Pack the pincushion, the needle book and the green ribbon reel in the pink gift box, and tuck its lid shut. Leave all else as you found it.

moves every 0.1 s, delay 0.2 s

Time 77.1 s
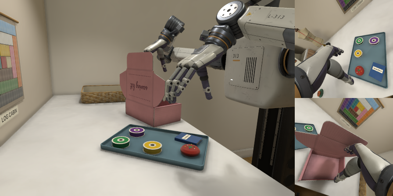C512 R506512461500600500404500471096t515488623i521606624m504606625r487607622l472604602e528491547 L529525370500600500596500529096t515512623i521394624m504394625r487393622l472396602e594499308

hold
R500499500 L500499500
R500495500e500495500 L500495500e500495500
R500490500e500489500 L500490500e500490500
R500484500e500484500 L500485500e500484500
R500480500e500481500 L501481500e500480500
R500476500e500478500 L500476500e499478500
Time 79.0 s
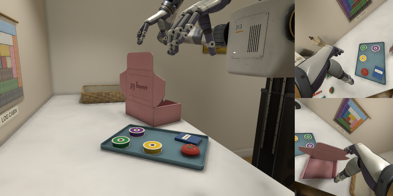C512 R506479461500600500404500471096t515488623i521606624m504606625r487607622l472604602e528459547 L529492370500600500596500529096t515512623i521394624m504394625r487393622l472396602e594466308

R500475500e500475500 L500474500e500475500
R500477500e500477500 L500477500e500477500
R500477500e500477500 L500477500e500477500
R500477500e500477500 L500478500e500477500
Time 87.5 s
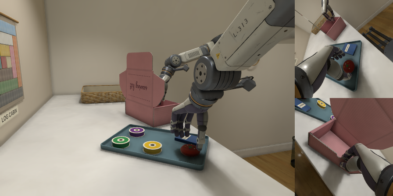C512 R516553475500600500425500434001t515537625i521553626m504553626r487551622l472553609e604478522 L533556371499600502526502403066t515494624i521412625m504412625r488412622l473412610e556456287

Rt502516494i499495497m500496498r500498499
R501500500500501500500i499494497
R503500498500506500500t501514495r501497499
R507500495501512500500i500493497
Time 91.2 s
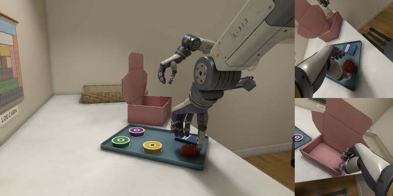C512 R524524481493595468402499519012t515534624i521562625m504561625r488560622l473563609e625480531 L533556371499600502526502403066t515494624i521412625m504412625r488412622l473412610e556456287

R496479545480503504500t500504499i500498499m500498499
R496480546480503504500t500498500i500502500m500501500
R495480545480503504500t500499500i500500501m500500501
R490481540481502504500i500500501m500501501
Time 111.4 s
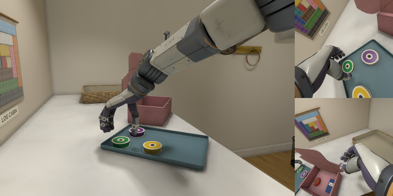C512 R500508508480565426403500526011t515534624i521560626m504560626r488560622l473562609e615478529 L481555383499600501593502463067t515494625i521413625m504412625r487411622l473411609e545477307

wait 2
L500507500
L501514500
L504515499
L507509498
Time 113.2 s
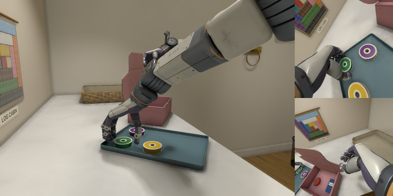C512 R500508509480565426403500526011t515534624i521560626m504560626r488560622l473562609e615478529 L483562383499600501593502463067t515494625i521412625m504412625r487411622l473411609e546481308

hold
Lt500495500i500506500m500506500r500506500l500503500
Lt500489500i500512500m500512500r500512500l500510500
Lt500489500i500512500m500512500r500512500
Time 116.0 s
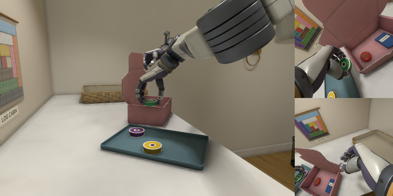C512 R500508509480565426403500526011t515534624i521560626m504560626r488560622l473562609e615478529 L505540430499600501593501463049t516486624i521422625m504421626r487429622l473426609e536490340

L507501555
L506501546
L504501533
L502500517
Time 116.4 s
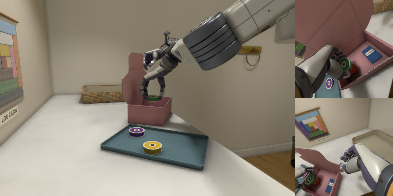C512 R500508509480565426403500526011t515534624i521560626m504560626r488560622l473562609e615478529 L507541453499600501593501463049t516486624i521422625m504421626r487429622l473426609e537492362

hold
L500500500
hold
hold
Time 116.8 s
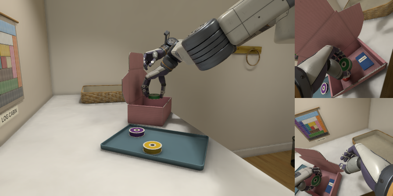C512 R500508509480565426403500526011t515534624i521560626m504560626r488560622l473562609e615478529 L508541460499600501593502463049t516486624i521422625m504421626r487429622l473426609e537492366

L499510500
L499521500e503504501
L500533500e506507502
L500538500
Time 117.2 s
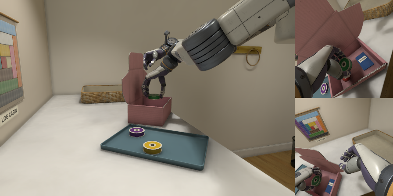C512 R500508509480564426403500526011t515534624i521560626m504560626r488560622l473562609e615478529 L508545460499600501593502463049t516486624i521422625m504421626r487429622l473426609e538493366

L500537500
L500529500
L501521500
L500514500t499495500i500503500
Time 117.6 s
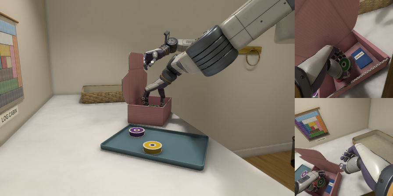C512 R500508509480565426403500526011t515534624i521560626m504560626r488560622l473562609e615478529 L508558460499600501593501463049t516486624i521422625m504421626r487429622l473426609e542497368

L500507500t500498500i500501500m500501500
L500503500t500501500i500499500m500499500r500499500l500499500
Lt500503500i500497500m500496500r500496500l500496500
Lt500505500i500495500m500495500r500494500l500494500
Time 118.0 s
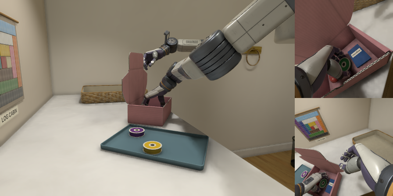C512 R500508509480565426403500526011t515534624i521560626m504560626r488560622l473562609e615478529 L508563460499600501593502463051t515487625i521422625m504421626r487429622l473426609e543499368

Lt500505500i500494500m500494500r500487500l500488500
Lt500502500m500497500
hold
Ll500498500
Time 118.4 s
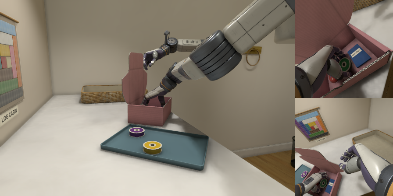C512 R500508509480565426403500526011t515534624i521560626m504560626r488560622l473562609e615478529 L508563460499600501593502463061t515492625i521416625m504415626r487418622l473416609e543499369

hold
hold
L500488500
L500475500
L499459500e487486495
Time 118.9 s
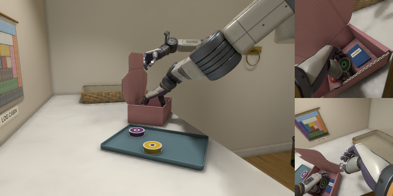C512 R500508509480564426403500526011t515534624i521560626m504560626r488560622l473562609e615478529 L508562460499600501593502463062t515492625i521415625m504415626r487414622l473412609e543498368

L499450498e484483493
L497447491503500499500e484483484
L494455481506499498500t500494500i500506500m500506500r500506500l500506500e487488472
L489462466510499496500t500488500i500512500m500512500r500512500l500512500
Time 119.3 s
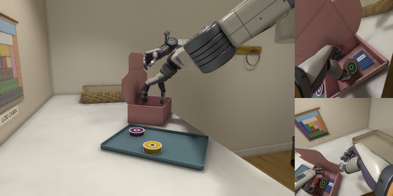C512 R500508509480564426403500526011t515534624i521560626m504560626r488560622l473562609e615478529 L508543459499600502593502463062t515492625i521415625m504415626r487414622l473412609e537493364

L485468454514499494500t500489500i500512500m500512500r500512500l500511500
L483471447516498494500t500489500i500512500m500513500r500512500l500510500
L483472447517498494500t500490500i500512500m500513500r500513500l500511500e507486430
L483472448517498494500t500490500i500511500m500511500r500512500l500511500e511481432
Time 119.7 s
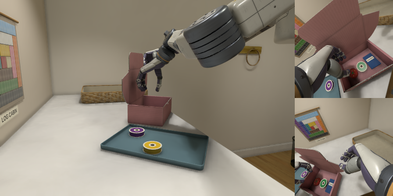C512 R500508508480564426403500526011t515534624i521560626m504560626r488560622l473562609e615478529 L502527440506597523594502466032t515478625i521431626m504431626r487430622l473427610e535489342

L484472449517498494500t500490500i500506500r500506499l500505500e515477435
L483473448517498493500t500495500i500504500r500503499l500504500
L483474449517498493500i500501500
L480475456518498493500t500498500i500501500
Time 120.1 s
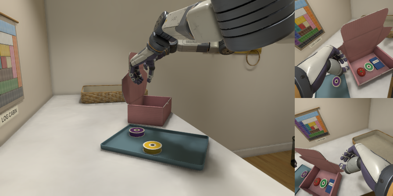C512 R500508509480564426403500526011t515534624i521560626m504560626r488560622l473562609e615478529 L496517422512589543595502469014t515468625i521439626m504440626r487439621l472435610e541480315

L475478467518498494500
L467486491518498494500
L463495513516498494500
L467501525512499495500
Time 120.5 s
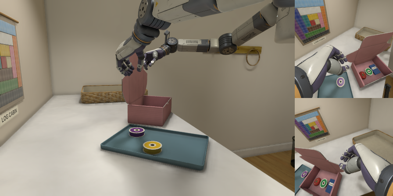C512 R501508508480565426403500526011t515534624i521560626m504560626r488560622l473562609e615478529 L484507411519572567596501472011t515466625i521440626m504440626r487440621l472437610e546473302

L476503523508499497500
L488503513504499499500
hold
hold
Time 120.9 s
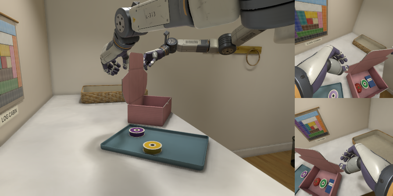C512 R500508509480564426403500526011t515534624i521560626m504560626r488560622l473562609e615478529 L476508419521564574596499473011t515466625i521440626m504440626r487440621l472437610e541478312

hold
L500500500
R499504496 L501504504
R497509488 L503510511
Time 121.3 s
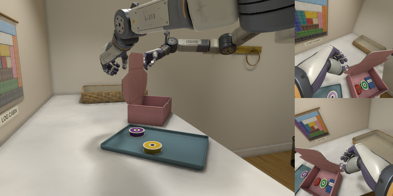C512 R500508508480565426403500526011t515534624i521560626m504560626r488560622l473562609e615478529 L476508418520564574596500474011t515466625i521440626m504440626r487440621l472437610e542478312

R496514481500501500500 L505515517
R494516479 L506518520e497510513
R495518481500504500500 L506519520500497500500
R496517482500510500500 L506516519500491500500
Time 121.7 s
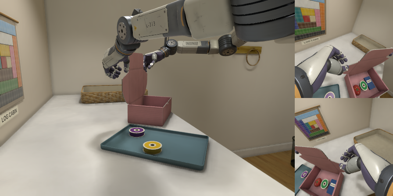C512 R499513502480565426404500527011t515534624i521560626m504560626r488560622l473562609e614480527 L477513424520564574596500474011t515466625i521440626m504440626r487440621l472437610e541481316

R499513485500515499500 L507512515500485499500
R502508488499518499500 L508508510501482499500
R504504492499519499500 L507505505501480499500
R504502494498519498500 L505502502500480498500
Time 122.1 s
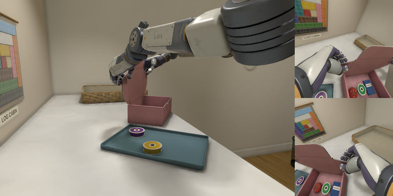C512 R498519496465565432412501547012t515534624i521560626m504560626r488560622l473563609e617481528 L480519431505564577600499494011t515466625i521440626m504440626r487440621l472437610e545491321

R504501496498520498500 L505501501500479497500
R504500497498521498500 L505500500500479497500
R505500497498521498500 L506500500501480497500l500501499e515520521
R505500496497520498500 L507500501501480496500t500499499m500500499l500502499e513518522
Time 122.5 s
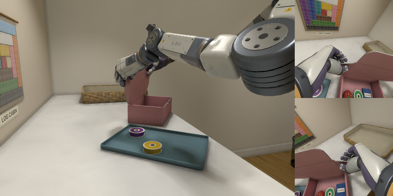C512 R499519495449564443428504569012t515533624i521560626m504560626r488560622l472564610e622488525 L481519431485564576597495523012t515467625i521440626m504440626r487440621l472436610e553503329

R505501495495520497500l500498499 L507501502502480495500e512517525
R505501495494520497500 L508501503503481495500l500503500
R505501494492519497500t501502501l500496499 L508501504504482494500
R505502493491518497500 L509501505506482493500l501504500
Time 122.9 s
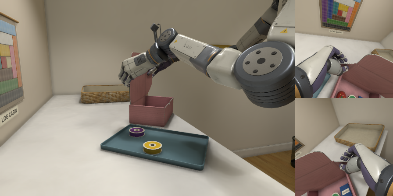C512 R501519493437563454449511586012t514533624i521560626m504560626r488560622l472564609e623497518 L483519431469563572587488548012t514467624i521440626m504440625r487440621l472436609e558510338

R504502491490518497500t502502500 L509501506508483493500t502498500
R503502490489518498500l501496500 L509502507509483493500l501504499
R502503488487516499500 L508502509510484494500t501500500e512509524
R502504487485513501500t500499500e498512482 L507502511513487494500t499501500
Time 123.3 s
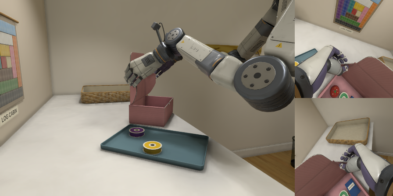C512 R502518491429560462469523592010t515535625i521560626m504560626r488560622l472562609e621503510 L486519432459559569573476564010t516465624i521440626m504440625r487440621l473438609e564515348

R501504487487512502500t499505500i500495500m500494500l500501500e497511482 L507502513512488495500t499496500i500506499m500504500r500502500l499500500e509505518
R499503487493514501500e492512478 L506502513507487497500r501500500l500499501e501501520
R498502489497513500500t500506500i500494500m500499499 L504501511502488499500i500505500m500499500e496498517
Rt500502500m500498499 Lt500496500i500499500m500499500r500499500l500499500e496498509
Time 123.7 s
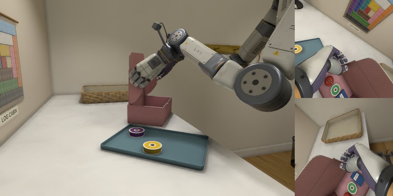C512 R503518487420552469488537592005t515538625i521557626m504559627r488560622l473562609e620508503 L489519436447552567556462574005t515463624i521444625m504441625r488440621l473439609e567517356

R502504495t501505498i500496498m500494498 L504502503t500497499i499502499m500502499l500501500
R509506494500500499500t501509496i499493496m500492497r500499500 L511505500500500500500t501494498i499505498m500504499
R515508493t501513495i499492496m500492497 L517507499499500500500t501490496i499508497m500506498r500501500
R517510492500500499500r500499500 L519509499l500501500
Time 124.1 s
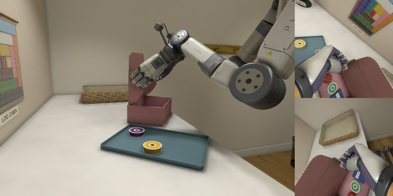C512 R505519486419552473493536593003t514540624i521556625m504559627r488560622l472562609e620510500 L491519436444552564553462576004t515460624i521444625m504440626r487439621l473439609e567517358

R518512492500500500500t503511496r500498499 L519511498500501501500
R518515492500499502500i500493498m500491496 L519513498500502502500t503491497e512505486
R518517493500497503500 L519515498500503503500i500506498m501507498r500502500l500501500
R517518493500496504500e525503504 L518517498501504504500
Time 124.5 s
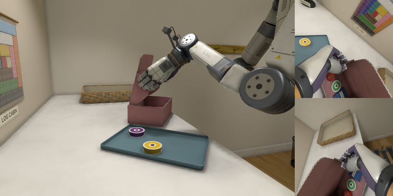C512 R511522484417550475493535593002t513540624i521555625m504560627r487560622l472562609e627513499 L497522434442550564553464577002t513460623i521445625m504440626r487439622l473440609e573519354

R516519494501496504500 L516518498502505506500e522506482
R515521495502495505500t506512496i499495498m501491496r500499500 L515520498501506507500
R514523496502494507500 L514521498501506508500
R512524497502494509500 L513522498502506509500t506490497i499504499m500507497r500502499l500501500
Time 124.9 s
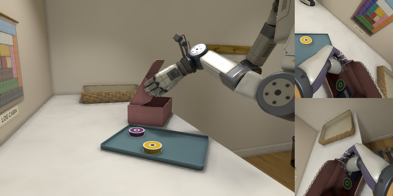C512 R518527482415544472485531594002t512539624i522554625m504559627r487559621l472562609e638514500 L504528432440543568560468573002t513460623i522445625m505440626r487440622l472441609e580521347

R511524497503495509500 L511523499502506510500e525503485
R509524497503497509500e525510479 L509522500502504510500e531505494
R506520498502499507500t508514496m500493497r500499500e520511476 L507518501501502507500e527504500
R503514499e511507484 Lt508489496m500506497l500501500e514502501
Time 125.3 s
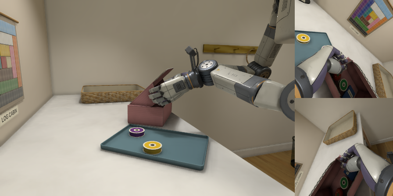C512 R522534481410532469476523594003t512538624i522554624m504558626r487558621l472562609e649516497 L508534430438532572568476569003t512461624i522445625m504441626r487442621l472442609e590523341

Re502502496
Rt510515495r500499500 L500504503
hold
R499501501500500500500 L499501501500500500500t509488496i499503499l500501500
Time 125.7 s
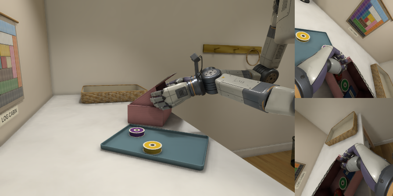C512 R523536481409528470475521595003t512538624i522554624m504558626r487557621l472562609e652518492 L509536430437529572569478569003t512461624i522445625m504441626r487442621l472443609e594523341

hold
hold
hold
hold
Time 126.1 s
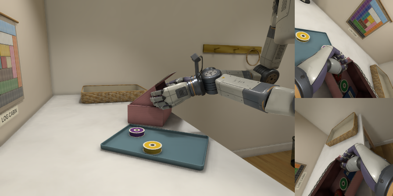C512 R523535481408527470475520595003t513538624i522554625m504558626r487557621l472562609e652519491 L509536430436528572568478570003t513461624i522446625m504442625r487442621l472444609e594523342

R500500500500500500500 L500500500500500500500
hold
hold
hold
R500503500t507511496i499497499m500495498r500499500 L500502500t506491497i499502500m500504498l500501500
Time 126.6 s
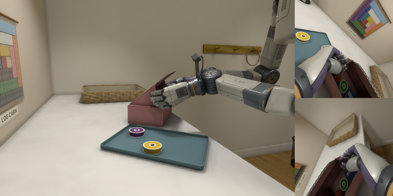C512 R523535481408527471476520595003t514538624i522554625m504558626r487557621l472562609e652519490 L509535430435527571568479570003t514461624i522445625m504442625r487442621l472444609e595523342

R500505500499499497500t502504499i500499500m500498499r500499500 L500504502499502498500t502497499i500501500m500501499l500501500
R500507500498498495500t500499500i500501500m500501500r500501500l500501500 L501505503499503497500t500501500i500499500m500499500r500499500l500499500e503501500
R499507500t500497500i500503500m500504500r500504500l500504500 L501504503499503497500t501503500i500497500m500497500r500496500l500496500e504501501
Rt502496500i500505500m500505500r500505500 L500503503i500497500m500497500r500498500l500496500e503500501
Rt501497500m500503500r500503500l500499500 Ll500497500
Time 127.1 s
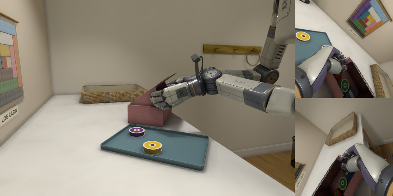C512 R523537481409529469475522594008t513535625i522556624m504560626r487559621l472564609e652519492 L509537430438529573569478569008t514464624i522443625m504439625r487440621l472442609e596524342

Rl500498500 Lt500501500m500501500
R500500500 Li500499500m500501500
Ri500501500
R501499500 L500499500
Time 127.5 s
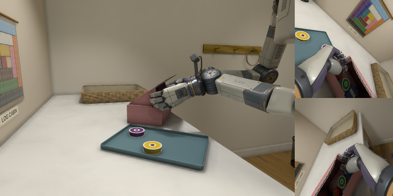C512 R523537481410530469475522594013t513533625i522559624m504563626r487561621l472563609e652518492 L509537431438530573570477568009t514465624i522442625m504439625r487440621l472440609e596524342

R503498500 L502498499
R511495498t501500500m500499500 L510496495e514501497
R520492495501499500500i499500501 L517495491500501500500
R524486490505498499500t501500500i499501501m500499499 L515494482501503499500t500501500l500498500
R522481485511497498500e513495508 L505496472501506498500l500497500
